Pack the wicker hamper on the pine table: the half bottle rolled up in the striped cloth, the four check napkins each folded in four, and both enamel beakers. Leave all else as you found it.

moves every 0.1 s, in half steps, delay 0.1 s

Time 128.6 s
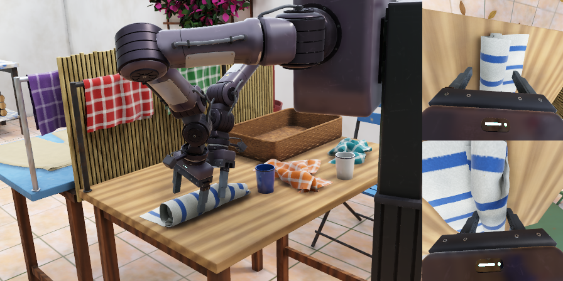C517 R493635561487590458566476429062e545532636 L477630544481596521435472570092e467521472

R499502502486500487500 L497504505516500514500
R499502502489500488500 L499508502516500514496e511526464
R500502502489500488500 L499508504516500512500e514528465
R500500502489500490500 L497510505511500512496e510526475
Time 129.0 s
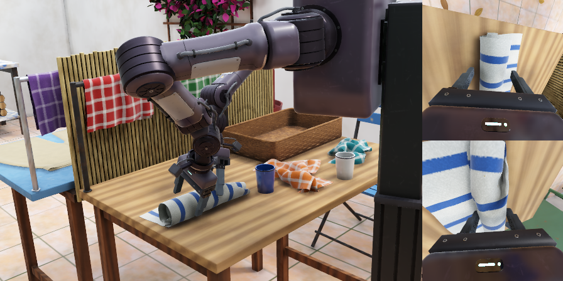C517 R492635561496586449563462432062e545533636 L476632545470590533439456566084e470527463

L495512505506500509500e506522490
R502502500 L495512505
L498508507
L499506504e502512501
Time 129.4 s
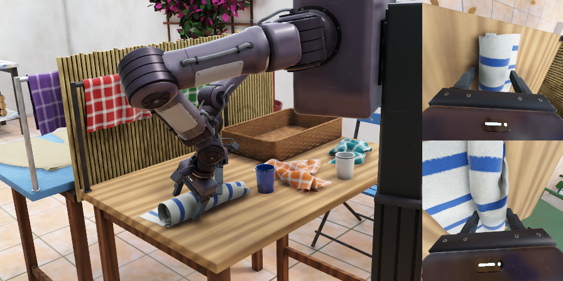C517 R492634562499584446562458434061e545534636 L475634546466587536441450564080e471531460

L500504502
L502502500500500500497
L502500500
L502498500500500500484
hold
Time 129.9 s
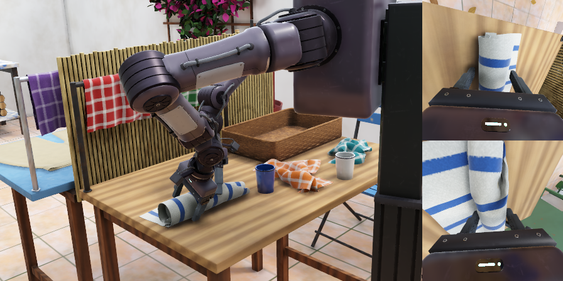C517 R492635562499584446562458434061e545534636 L474635547466587536441450564080e471533460

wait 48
L502500500500500500490
L502500500500500500490
L502500500500500500490
hold
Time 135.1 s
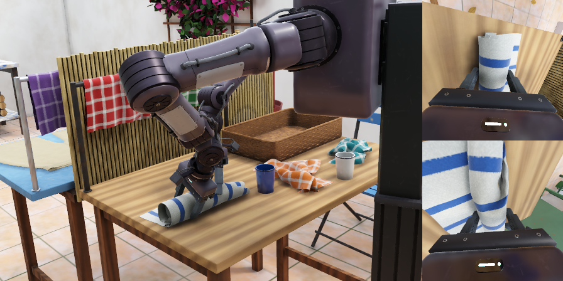C517 R492634562499584446562458434061e545534636 L474635547466587536441450564064e471533460

L502498500500500500490
L502500500500500500490
L502500500500500500490
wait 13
R502498500
hold
hold
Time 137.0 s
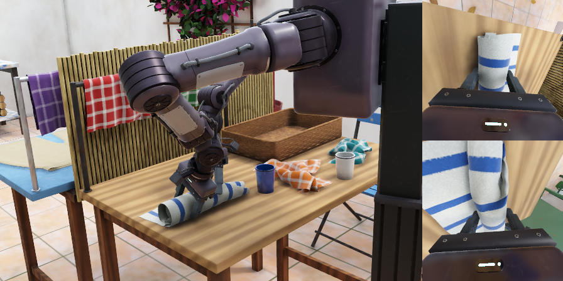C517 R492634562499584446562458434061e545534636 L474635547466587537441450563062e471533460

hold
R502502500500500500510 L502498501
R504504501500502498511 L502496501
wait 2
R504504499502500500500
